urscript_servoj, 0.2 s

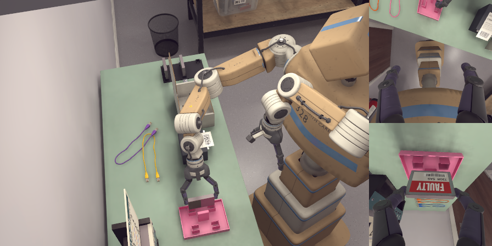R joints 76 18 -74 66 -67 -4 -29, 512 -78 115, 17 47 -87, -94 34 0, 93, tips 0 -56 146, 0 54 147. L joints 135 -12 -96 88 -74 43 -75, 283 -22 325, 0 0 -100, 0 -100 0, 126, tips 0 75 146, 0 -74 147. Torso joints 552. Base. Camera 787 438 1354, -26 -55 -80, -86 50 -7
servoj([1.3247, 0.3170, -1.2971, 1.1486, -1.1684, -0.0674, -0.5065]) # right
rq_move(66) # right
set_thumb([0.000, -0.056, 0.146]) # right
set_index([0.000, 0.054, 0.147]) # right
servoj([2.3573, -0.2181, -1.6746, 1.5441, -1.2854, 0.7583, -1.3073]) # left
rq_move(0) # left
set_thumb([0.000, 0.075, 0.146]) # left
set_index([0.000, -0.074, 0.147]) # left
set_torso([0.552])
set_base([0.000, 0.000, 0.0000])

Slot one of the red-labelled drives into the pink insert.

servoj([1.3032, 0.3199, -1.3022, 1.1458, -1.1423, -0.0759, -0.5162]) # right
rq_move(96) # right
set_thumb([0.000, -0.027, 0.144]) # right
set_index([0.000, 0.014, 0.142]) # right
servoj([2.3560, -0.2169, -1.6751, 1.5447, -1.2848, 0.7577, -1.3077]) # left
set_base([0.000, 0.000, 0.0001])
